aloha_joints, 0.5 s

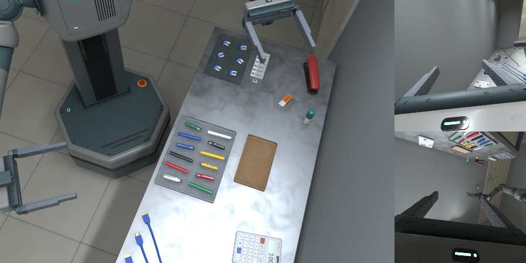R joints 39 32 4 93 -67 88 -42, 626 -240 305, 15 99 -7, -99 15 6, 128. L joints 43 84 -21 136 37 -48 -123, 610 392 443, 98 -16 -7, -17 -98 -5, 128. Torso joints 636. Camera 1089 -159 1263, -39 25 -89, 44 90 6
[0.758, 1.460, -0.373, 2.382, 0.646, -0.831, -2.139, 1.00, 0.683, 0.562, 0.066, 1.631, -1.161, 1.535, -0.739, 1.00, 0.636]

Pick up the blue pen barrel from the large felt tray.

[0.812, 1.346, -0.407, 2.423, 0.617, -1.025, -2.138, 0.95, 0.685, 0.562, 0.065, 1.628, -1.161, 1.536, -0.739, 1.00, 0.636]
